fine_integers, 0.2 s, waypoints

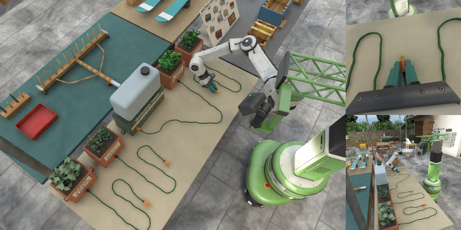R 663 -189 19, -67 15 -73, 21 98 0, 16. Base. Camera 646 782 1386, 14 -46 -88, -95 -30 0
66275,-18920,1915,-2555,-23728,-1034,1592,0,0,0

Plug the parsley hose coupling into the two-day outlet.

66320,-18615,2978,-2658,-23718,-1075,0,13,-11,0
